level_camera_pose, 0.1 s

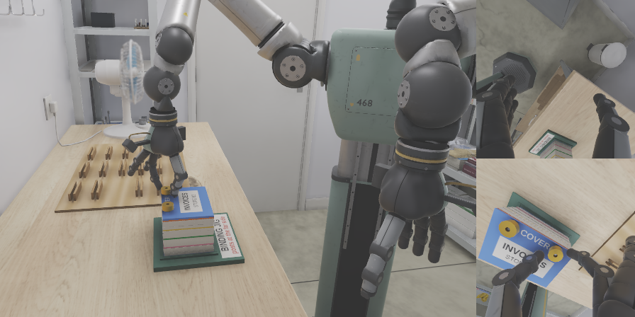R -153 360 784, 0 100 0, -76 0 65, 35, tips 0 -28 145, 23 103 129, 0 26 146, -23 103 129. L 229 308 437, -1 100 -1, -74 -2 -67, 126, tips 0 73 145, 23 -71 147, 0 -71 147, -23 -71 147. Base. Camera 485, 1 34 94, 100 -3 0
R462590446500600500424500565035t500500500i500500500m500500500r500500500 L557577359499600499426498433126t500500500i500500500m500500500r500500500 B500500500

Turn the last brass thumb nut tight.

R461590446500600500424500565027t500505500i500500499m500496500 Lm500501500
